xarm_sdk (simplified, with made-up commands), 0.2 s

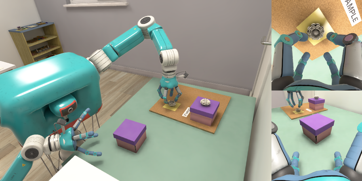R 359 11 97, 45 89 -10, 60 -39 -70, 126, tips 0 -97 107, 98 0 107, 0 73 123, -73 0 123. L 405 408 64, -1 0 -100, 96 29 -1, 52, tips 0 34 123, 32 0 123, 0 -31 123, -31 0 123. Base. Camera 858 -199 589, -64 56 -53, 70 71 -10
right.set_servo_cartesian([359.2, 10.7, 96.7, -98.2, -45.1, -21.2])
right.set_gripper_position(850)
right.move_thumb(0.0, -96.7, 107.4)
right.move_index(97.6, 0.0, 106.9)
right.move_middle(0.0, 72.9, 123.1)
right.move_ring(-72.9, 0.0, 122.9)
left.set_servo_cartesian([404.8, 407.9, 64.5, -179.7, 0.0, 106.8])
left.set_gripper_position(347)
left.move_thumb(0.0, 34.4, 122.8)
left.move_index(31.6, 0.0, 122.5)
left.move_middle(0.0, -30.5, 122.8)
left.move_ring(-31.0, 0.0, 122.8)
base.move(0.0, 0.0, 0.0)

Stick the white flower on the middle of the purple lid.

right.set_servo_cartesian([359.3, 10.6, 97.0, -98.1, -45.1, -21.3])
right.move_thumb(0.0, -96.4, 107.9)
right.move_index(97.9, 0.0, 106.7)
right.move_middle(0.0, 71.8, 123.9)
right.move_ring(-72.7, 0.0, 122.7)
left.set_servo_cartesian([404.1, 424.3, 61.2, -179.8, -0.3, 107.0])
left.set_gripper_position(380)
left.move_thumb(0.0, 34.9, 123.0)
left.move_index(35.0, 0.0, 122.8)
left.move_middle(0.0, -35.0, 123.1)
left.move_ring(-33.6, 0.0, 123.1)
base.move(-0.2, 0.0, 0.0)
